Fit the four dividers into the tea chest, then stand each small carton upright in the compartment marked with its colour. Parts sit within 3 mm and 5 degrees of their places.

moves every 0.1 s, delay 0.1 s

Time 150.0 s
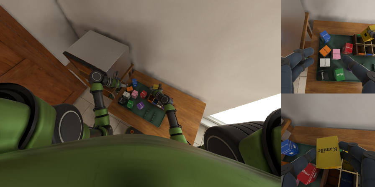C565 R540704357512567573595513472043t500470645i512529646m488531647e560651229 L466671354532581550585499447058t500538646i512463646m488463646e448652255 E505566

R531530485501522499500
R518536491501513500500
R509531495
R503520498
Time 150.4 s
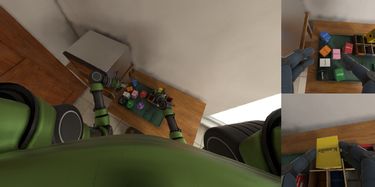C565 R550713353529566569586513451043t500470645i512529646m488531647e562650225 L466671354532581550585499447058t500538646i512463646m488463646e448652255 E505566

hold
R500503499
hold
hold
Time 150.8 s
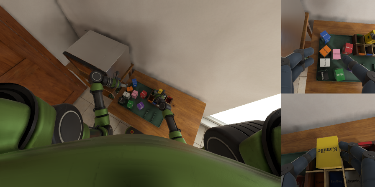C565 R551717352530566569586513450043t500470645i512529646m488531647e561650226 L466671354532581550585499447058t500538646i512463646m488463646e448652255 E505566

hold
R500501500
R500502500500501499500
R500504499
R500505499
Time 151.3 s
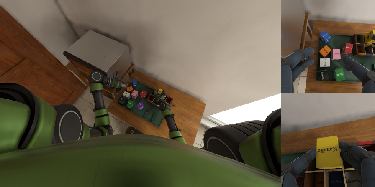C565 R551717353531566568585513449043t500470645i512529646m488531647e561650226 L466671354532581549585499447058t500538646i512463646m488463646e448652255 E505566

R500507499
R500508499
R500508499
R500507499
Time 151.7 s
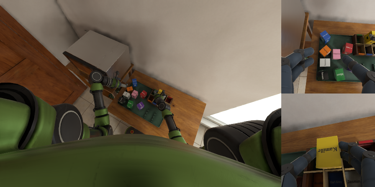C565 R551719353531566568585512449043t500470645i512529646m488531647e561650227 L466671354532581550585499447058t500538646i512463646m488463646e448652255 E505566

R500507499
R500507499
R500507499
R500508499
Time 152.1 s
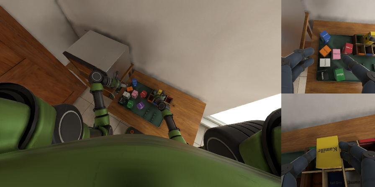C565 R551722353531566568585512449043t500470645i512529646m488531647e561651228 L466671354532581550585499447058t500538646i512463646m488463646e448652255 E505566

R500507499
R500507499
R500507499
R500507499
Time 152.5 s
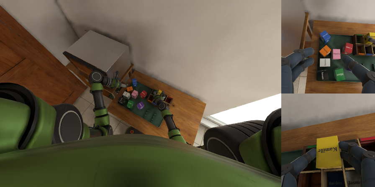C565 R551724353531566568585512449043t500470645i512529646m488531647e561651229 L466671354532581550585499447058t500538646i512463646m488463646e448652255 E505566

R500507500
R500508499
R500508499
R500507499
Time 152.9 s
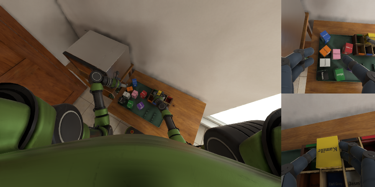C565 R551727353531566568585512449043t500470645i512529646m488531647e561651231 L466671354532581550585499447058t500538646i512463646m488463646e448652255 E505566

R500507499
R500507499
R500507499
hold
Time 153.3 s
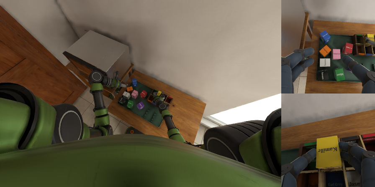C565 R551729353531566568585512449043t500470645i512529646m488531647e561651232 L466671354532581550585499447058t500538646i512463646m488463646e448652255 E505566

R500503499
hold
R500499499
hold
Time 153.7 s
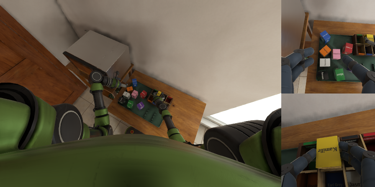C565 R551730353531566568585512449042t500470645i512529646m488530646e561651233 L466671354532581550585499447058t500538646i512463646m488463646e449652255 E505566

hold
hold
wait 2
Rt500505499i500497500
Rt500502500i500499500m500497500
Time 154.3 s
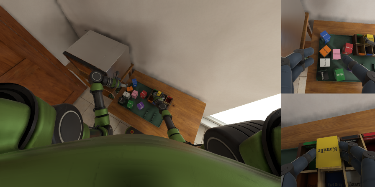C565 R551730353531566568585512449042t500470645i512529646m488530646e561651232 L466671354532581550585499447058t500538646i512463646m488463646e448652255 E505566

Rt500499500i500500499m500501500
R500498499t500498500i500501500m500502500
R500495499t500497500i500503500m500503500
R500484499500499500500t500497500i500504500m500504500
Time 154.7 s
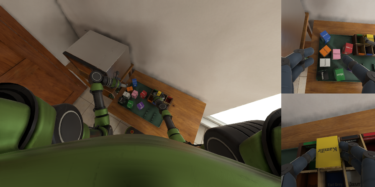C565 R551730353531566568585512449045t500468646i512529646m488531647e561651232 L466671354532581550585499447058t500538646i512463646m488463646e448652255 E505566

R499470499t500491500i500509500m500508500
R491460496500493500500t500489500i500512500m500510500
R479454491500484499500
R465462486500473498500
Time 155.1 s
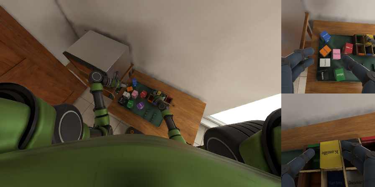C565 R550723352530566569586512451060t500461646i512537647m488538647e561651229 L466671354532581550585499447058t500538646i512463646m488463646e448652255 E505566

R453474482500465497500
R446487480500460497500
R442494481501458497500
R441498480501457497500
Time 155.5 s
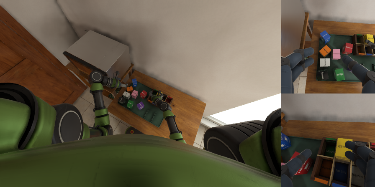C565 R537714348509566574598509480069t500456646i512543646m488543647e562649223 L466671354532581550585499447058t500538646i512463646m488463646e448652255 E505566

R441499481501456497500
R441499480500456498500
R441499481500456498500
R441499481500456498500
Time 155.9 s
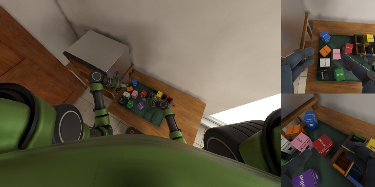C565 R518713342477566571596505526070t500456646i512543646m488543647e562650226 L466671354532581550585499447058t500538646i512463646m488463646e448652255 E505566

R441499482500456497500
R441499482500456497500
R441500482500456497500
R442504483500457497500
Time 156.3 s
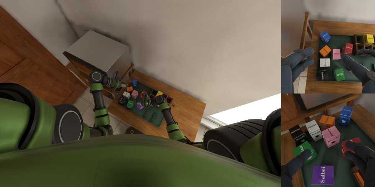C565 R499713336449567554574502567070t500456646i512543646m488543647e560652238 L466671354532581550585500447058t500538646i512463646m488463646e448652255 E505566

R444511484500459497500
R456520487500468498500
R471529491499479499500
R486526495
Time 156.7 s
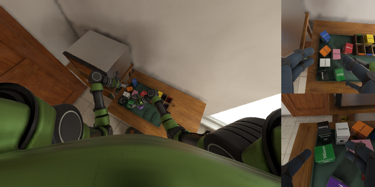C565 R481716331433569528539500592070t500456646i512543646m488543647e555652254 L466671354532581550585500447058t500538646i512463646m488463646e449652255 E505566

R495517497
hold
hold
hold
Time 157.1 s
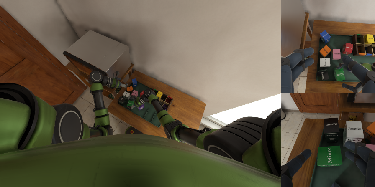C565 R478723329431570521530501595070t500456646i512543646m488543647e552651261 L466671354532581550585499447058t500538646i512463646m488463646e449652255 E505566

hold
hold
R501506500
R501512500501501500500
R501518500
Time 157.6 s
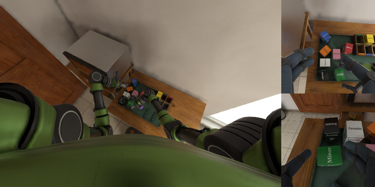C565 R478723329431570521530501595070t500456646i512543646m488543647e552650261 L466671354532581550585499447058t500538646i512463646m488463646e449652255 E505566

R501521499
R501522499
R501521499
R501514499
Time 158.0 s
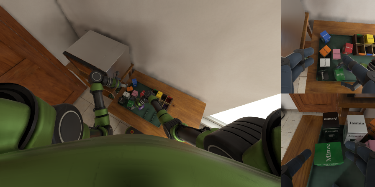C565 R478729330432569522531500595070t500456646i512543646m488543647e551650264 L466671354532581550585499447058t500538646i512463646m488463646e449652255 E505566

R501508499
hold
hold
hold
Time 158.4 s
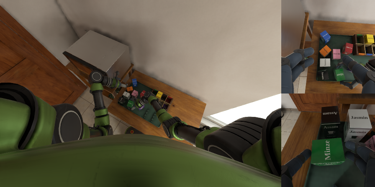C565 R478733330432569522531500595070t500456646i512543646m488543647e550649266 L466671354532581550585499447058t500538646i512463646m488463646e449652255 E505566

R500499499t500504500i500496500m500496500
Rt500505500i500495500m500495500
Ri500495500m500495500
Rt500505500i500495500m500495500
Rt500505500i500495500m500495500
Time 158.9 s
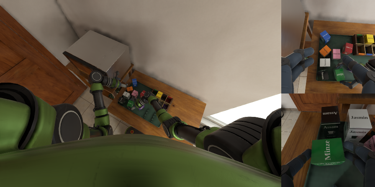C565 R478733330432569522531500595062t500460646i512539646m488539647e550649266 L466671354532581550585499447058t500538646i512463646m488463646e449652255 E505566

Rt500502500i500499500m500499500
Rt500505499i500497500m500497500
Rt500505499i500496500m500496500
R500497499t500506499i500495499m500495499
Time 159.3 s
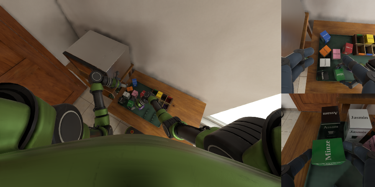C565 R478733330432569522531500595057t500463645i512537647m488537647e550649266 L466671354532581550585499447058t500538646i512463646m488463646e449652255 E505566

R500483499m500494499
R501467499i500495499
R504450501500501500500
R510443503
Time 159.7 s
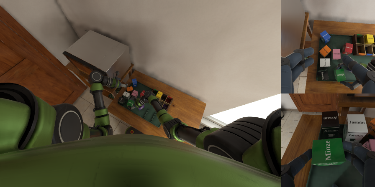C565 R478728330432570522531500595056t500463645i512536646m488536646e551650263 L466671354532581549585499447058t500538646i512463646m488463646e449652255 E505566

R525448510500503500500
R540460518500504500500
R554477524500505500500
R561488529501506500500
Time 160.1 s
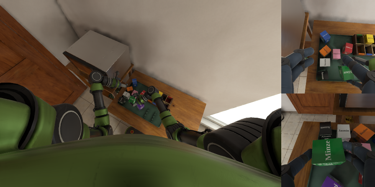C565 R486712334433570524534500594056t500463645i512536646m488536646e554651257 L466671354532581550585499447058t500538646i512463646m488463646e449652255 E505566

R565496530501506500500
R565499530500506500500
R566500530500506500500
R565500530500506500500
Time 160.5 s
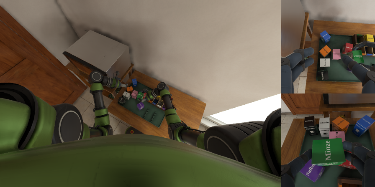C565 R505711343434569529540500592056t500463645i512536646m488536646e557651259 L466671354532581550585499447058t500538646i512463646m488463646e448652255 E505566

R566500530500507499500
R565500531501507499500
R564502530501507499500
R560505528500506500500
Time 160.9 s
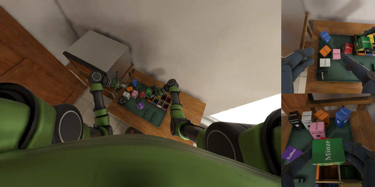C565 R526711353436569534546500589056t500463645i512536646m488536646e560650266 L466671354532581550585499447058t500538646i512463646m488463646e448652255 E505566

R546514520
R529522512500503499500
R514520505
hold
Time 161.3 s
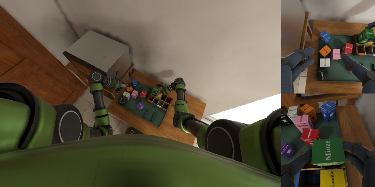C565 R540716359438569536550500586056t500463645i512536646m488536646e565647275 L466671354532581550585499447058t500538646i512463646m488463646e448652255 E505566

hold
hold
hold
R500500499
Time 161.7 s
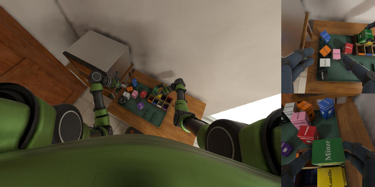C565 R541718360438570537551499586056t500463645i512536646m488536646e566646276 L466671354532581550585499447058t500538646i512463646m488463646e448652255 E505566

R500501499
R499502499
R498503500
R498505500
R499506499
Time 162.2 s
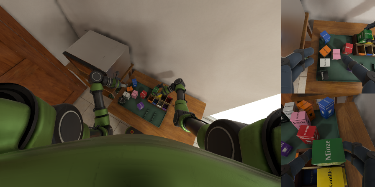C565 R541718360438570537551499586056t500463645i512536646m488536646e566646277 L466671354532581550585499447058t500538646i512463646m488463646e448652255 E505566

R500507499
R500507499
R500507499
R500507499
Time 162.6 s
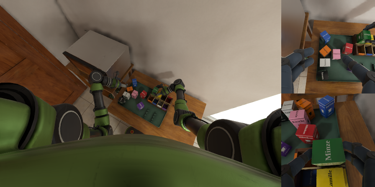C565 R540721360438570537551499586056t500463645i512536646m488536646e566646278 L466671354532581550585499447058t500538646i512463646m488463646e448652255 E505566

R500507499
R500507499
R500507499
R500507499
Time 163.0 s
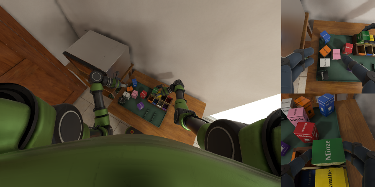C565 R540723360438570537551499586056t500463645i512536646m488536646e566645279 L466671354532581550585499447058t500538646i512463646m488463646e448652255 E505566

R500507499
R500507499
R500507499
R500507499
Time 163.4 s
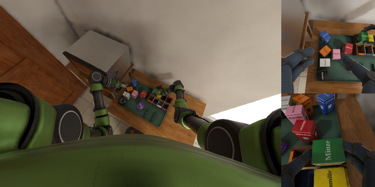C565 R540726360438570537551499586056t500463645i512536646m488536646e567645281 L466671354532581550585499447058t500538646i512463646m488463646e448652255 E505566

R500507499
R500507499
R500507499
R500507499
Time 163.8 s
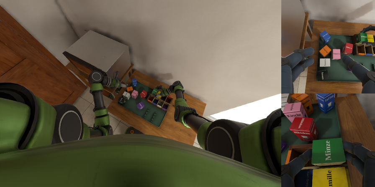C565 R541728360438570537551499586056t500463645i512536646m488536646e567644283 L466671354532581550585499447058t500538646i512463646m488463646e448652255 E505566

R500507499
R500507499
R500506499
hold
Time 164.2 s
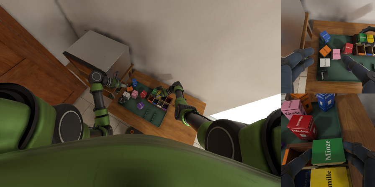C565 R540731360438570537551499586056t500463645i512536646m488536646e568643285 L466671354532581550585499447058t500538646i512463646m488463646e448652255 E505566

hold
R500499499
hold
hold
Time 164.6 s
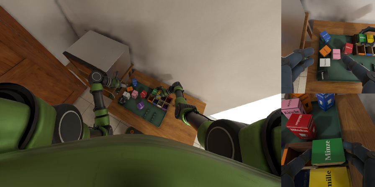C565 R541731360439570537551499586056t500463645i512536646m488535646e568642286 L466671354532581550585499447058t500538646i512463646m488463646e448652255 E505566

hold
hold
hold
Rt500503500i500498500m500498500 L512512500500501500500t500499500i500501500m500501500
R500498499t500501500i500499500m500499500 L524526501500502500500t500495499i500504500m500504500
